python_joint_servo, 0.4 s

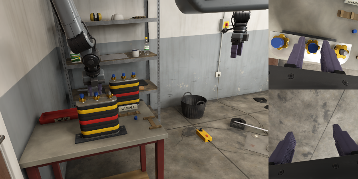R joints 99 60 -122 124 -67 -10 -71, 360 -300 348, 0 0 -100, 65 -76 0, 76. L joints -14 103 -72 123 24 -25 -85, 196 504 248, 43 8 -90, 18 -98 0, 33. Torso joints 692. Base. Camera -668 359 573, 93 -5 -36, -7 -100 -5
right.servo_j([1.726, 1.054, -2.132, 2.163, -1.167, -0.169, -1.231])
right.gripper.move(0.076)
left.servo_j([-0.252, 1.795, -1.249, 2.138, 0.412, -0.432, -1.484])
left.gripper.move(0.033)
torso.move(0.692)
base.move(0.000, 0.000, 0.000)

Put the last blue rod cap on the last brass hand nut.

left.servo_j([-0.248, 1.840, -1.244, 2.174, 0.396, -0.420, -1.475])
